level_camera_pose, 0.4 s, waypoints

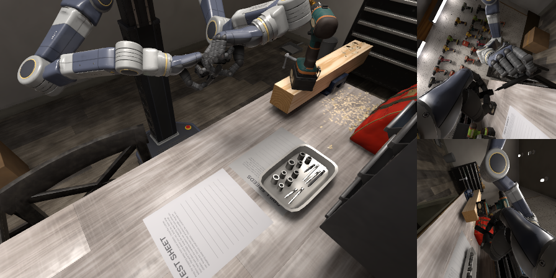R 4 374 557, 69 69 -19, 58 -38 72, 0, tips 17 37 106, 19 57 107, 6 45 62, -10 43 56, -22 42 51. L 17 295 479, -39 78 -50, 92 39 -11, 0, tips 17 -36 105, 19 -55 108, 6 -44 63, -10 -41 57, -22 -41 52. Camera 573, 0 75 67, 100 0 0
R501593389569569481558462572000t500500500i500500500m500500500r500500500l500500500 L504574370461578450592539489000t500500500i500500500m500500500r500500500l500500500

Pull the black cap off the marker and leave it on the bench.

R501594390569569480558462572000t503522484i505480485 L505572369462578450592539489000t503480487i504521484m500499499r499499499
